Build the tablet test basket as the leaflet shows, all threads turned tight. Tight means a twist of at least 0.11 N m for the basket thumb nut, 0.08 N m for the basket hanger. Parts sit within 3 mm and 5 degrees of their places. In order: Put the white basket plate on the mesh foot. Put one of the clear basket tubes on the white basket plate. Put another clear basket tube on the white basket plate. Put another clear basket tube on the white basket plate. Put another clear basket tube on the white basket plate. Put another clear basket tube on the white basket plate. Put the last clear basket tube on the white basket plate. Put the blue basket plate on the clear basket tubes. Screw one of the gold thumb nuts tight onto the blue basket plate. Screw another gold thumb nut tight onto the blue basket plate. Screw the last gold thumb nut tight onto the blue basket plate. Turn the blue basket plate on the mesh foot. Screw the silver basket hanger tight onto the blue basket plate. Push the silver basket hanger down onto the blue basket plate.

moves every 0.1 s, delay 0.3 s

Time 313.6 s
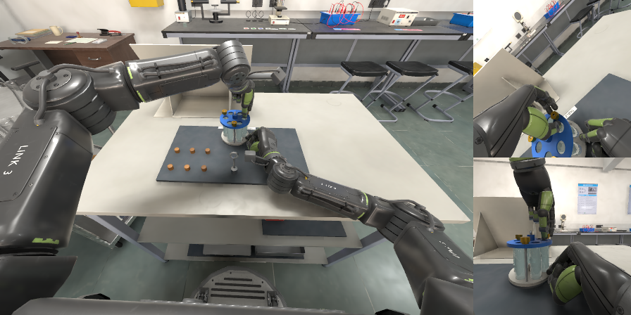C548 R511599365450558564534445576000t521544581i517551625m506543574r490541566l478539560e598595286 L509575376502600509488509401021t515471625i523435625m506436626r491460566l479461559e435535317 E502548

L502503503499459501500t500494500m500506500
L502503503499467501500t500501500i500504500m501500500
L502503502499482501500m500499500
Li500504500m500500499
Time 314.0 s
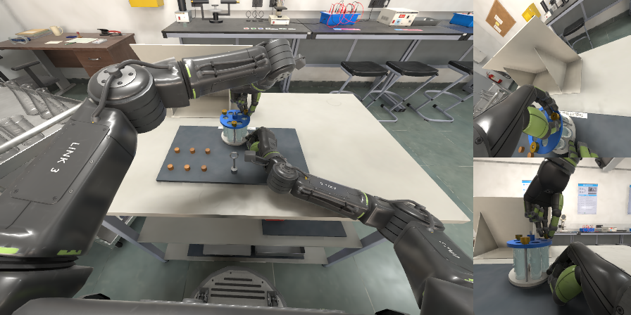C548 R511599365450558564534445576000t521544581i517551625m506543574r490541566l478539560e598595287 L509575377495600508560509421014t515468624i523438625m506440625r491460566l479461559e460535317 E502548

Lt501497499i500499500m500502499
Lt501491498i499502499m500505498r499500499l500500499
Lt501491498r500500497l501500497
Lt501491498i499504499m500505498r500500497
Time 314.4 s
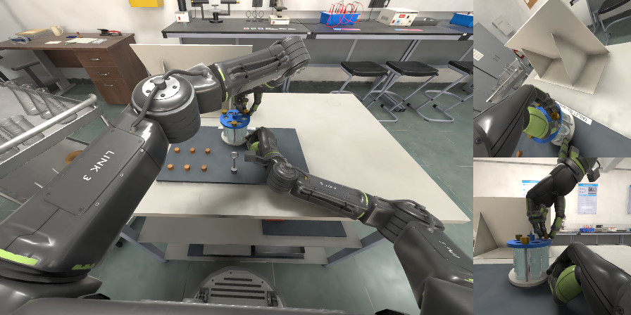C548 R511599365450558564534445576000t521544581i517551625m506543574r490541566l478539560e598595287 L509575377493600505581509442013t514469624i524441625m506440625r491460566l479461559e473537313 E502548

L502501503t501490497i499505498m500505498r500500497
Lt501489497i499506498m499506498r500500497l500500498
Lr500500497l500500498
Lr500500497l500500498
Lr500500497l501499498
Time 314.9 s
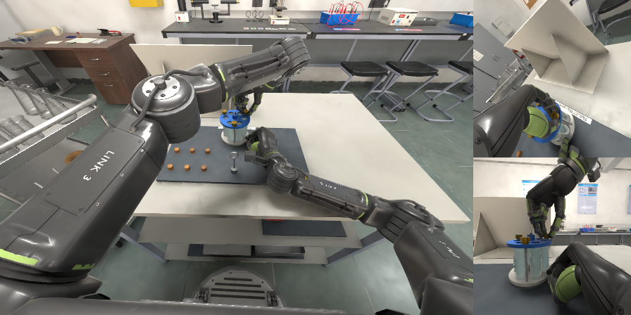C548 R511599365450558564534445576000t521544581i517551625m506543574r490541566l478539560e598595287 L509575377493600505581509442010t515466624i523441625m507441625r490460563l479461557e473537313 E502548

L502502503500501500500
L502502503500512500500r500499498l500499498e479492505
L501501503500527500500
L500501503499536500500r499499498l500499498
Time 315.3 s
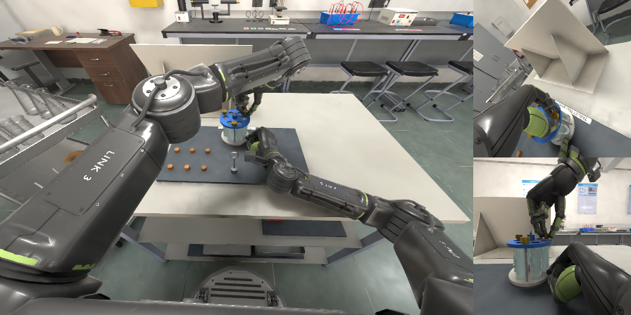C548 R511599365450558564534445576000t521544581i517551625m506543574r490541566l478539560e598595287 L509575377493600505581509442009t515465624i523441625m506442625r491460559l479460554e474537313 E502548

L500501502499544499500t500487496i499507498m500506497r499499499l500499499
L500501502500551499500t500485495m500507497e437499504
L500501502500556499500r500498499
L500501502499556500500
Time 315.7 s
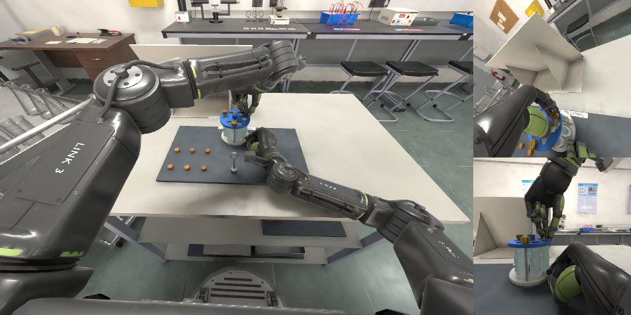C548 R511599365450558564534445576000t521544581i517551625m506543574r490541566l478539560e598595286 L509576376495600508551509415009t515466624i523441625m505442625r490459557l479459552e459534316 E502548

L500501503500552500500i499508497e458513496
L500501503500547499500e470510496
L500501504499544499500
Ri499502500 L500501504499542499500
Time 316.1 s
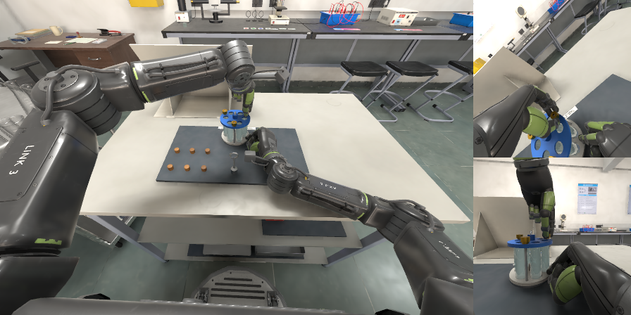C548 R511599365450558564534445576000t521544581i517551625m506543574r490541566l478539560e598595286 L509575376502600508474509404008t515465624i523441625m505442625r490457556l478459551e435536317 E502548

L500501504500541499500
L500502504500540500500t500492498i499504499m500504498
Ri499501500 L501502504500540500500t500499500i500501500m500501500
L500502504500539500500t500502500i500498500m500498500
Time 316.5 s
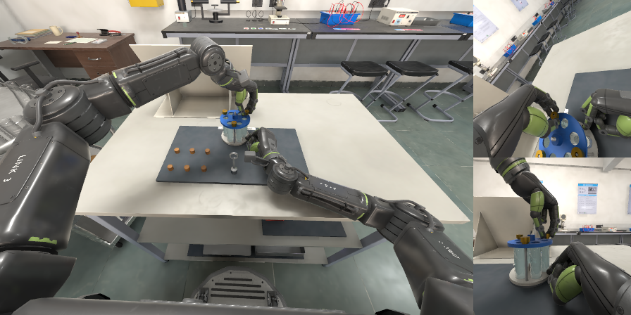C548 R511599364450558564534445576000t521544581i517551625m506543574r490541566l478539560e598595286 L508576376507600505421509439008t514465624i524441625m506442625r490457556l478459551e426543316 E502548

L501502503500531500500t500504500i500496500m500496500
L501502502500516500500m500496500
hold
hold
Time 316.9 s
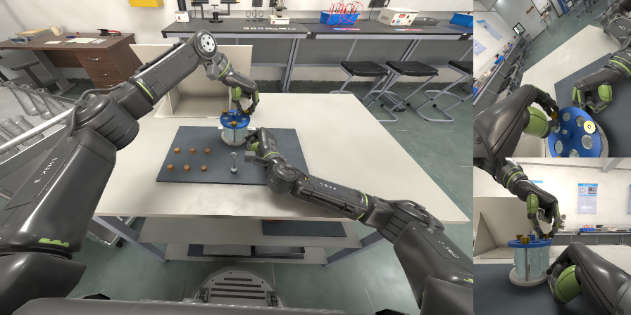C548 R511599364450558564534445576000t521544581i517551625m506543574r490541566l478539560e598595286 L508575376509600501401509491012t515467624i524439625m505440625r490457556l478459551e437548319 E502548

hold
Ri500501500 L502501504500483501500
L502501503500467501500
L502501502500461500500t500501500m500499500r500500503l500501502
L503501501500461500500i500499500r500501504l500502505e473487494
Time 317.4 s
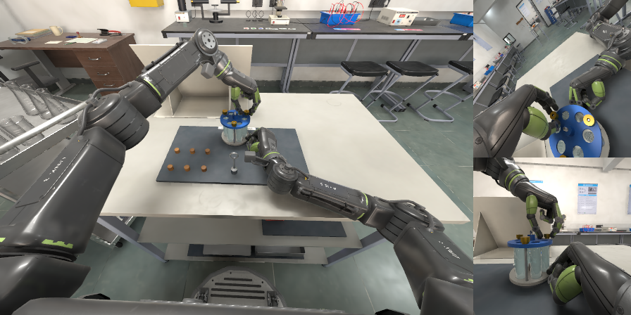C548 R511599364450558564534445576000t521544581i517551625m506543574r490541566l478539560e598595286 L508576376509600500400509499017t514469624i524437625m506437626r490457556l478459551e442548319 E502548

L503501501500459500500r500501503
L503501501499458499500m501499500r500503504
Ri499501499 L503501502499456499500t501501500r500502504l500500503
L503501503499454500500l501500502
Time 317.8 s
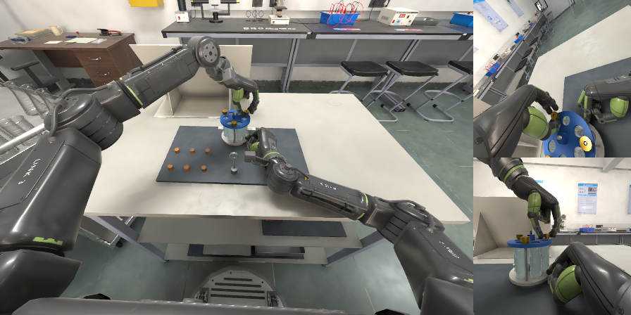C548 R511599364450558564534445576000t521544581i517551625m506543574r490541566l478539560e598595286 L509576376507600505414508449018t514470624i524437625m506436626r490458559l478460554e429546317 E502548

L503501503500450500500r500500502
L503501503500446501500r500500502l501500502
L503501503500443501500
L503501503499443501500t500496500i500505500m500506500r500499502
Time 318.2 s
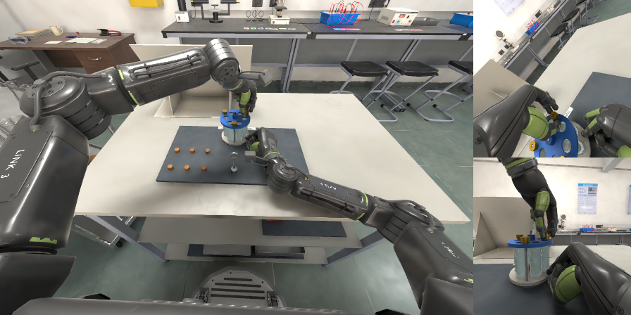C548 R511599364450558564534445576000t521544581i517551625m506543574r490541566l478539560e598595286 L509576376503600508462509408020t515471624i524436625m506435626r490460563l478461558e430538317 E502548

L503501503499450501500
L502502503499457501500t500496500i500506500m500506500e556502490
L502503503499463501500t500501500i500506500
L502502502500476501500i500506500m500501499
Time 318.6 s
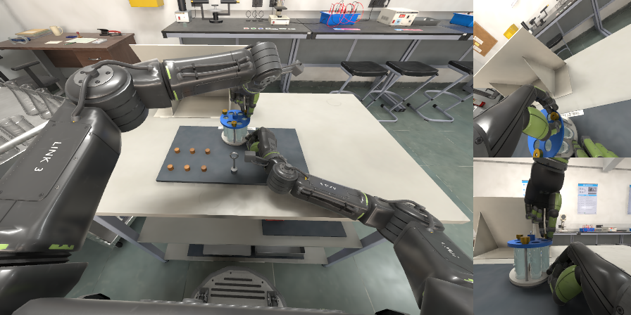C548 R511599365450558564534445576000t521544581i517551625m506543574r490541566l478539560e598595286 L509575377497600509540509409018t515470624i524437625m507436626r490460565l479461560e452535317 E502548

L502502501500490500500i499506500
Lt500495499i499503499m500505498
Lt501489497i498505497m499507497r500500497l500500498
L502502502499502500500t501483495i498507496m499509496
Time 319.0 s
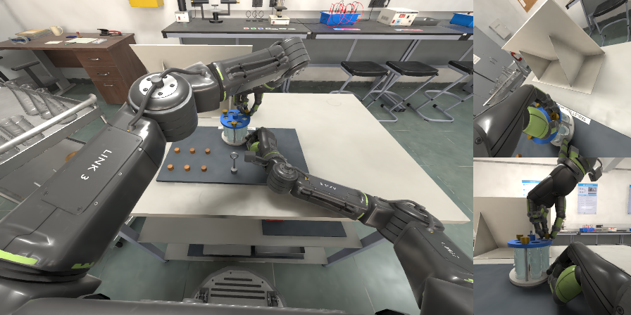C548 R511599365450558564534445576000t521544581i517550625m506543574r490541566l478539560e598595286 L509575377493600506580509441012t515469624i525444626m507440626r490460566l479461560e473536313 E502548

L502502503499513500500t501483495i498509496m499509496r500500497l501500497
L501501503499526500500t501485495r500500497
L500501502500535500500t501490497i498507497m500507497l501500498
L500501502500542500500i498506498r500500497l500500498e443492507
